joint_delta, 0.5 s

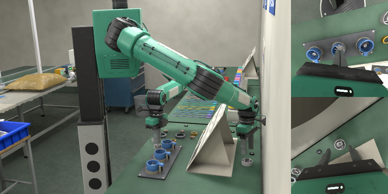R joints 62 36 -96 83 65 -67 95, 595 -223 72, 4 -5 -100, -65 -76 1, 61. L joints 43 -5 -106 104 -138 93 75, 201 -149 97, -1 -1 -100, 63 77 -1, 2. Torso joints 834. Base. Camera 195 -1530 684, -3 96 -26, 100 2 -5

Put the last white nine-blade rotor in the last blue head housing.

R470471484438490546487500 L505489509466508487479498 B500500500
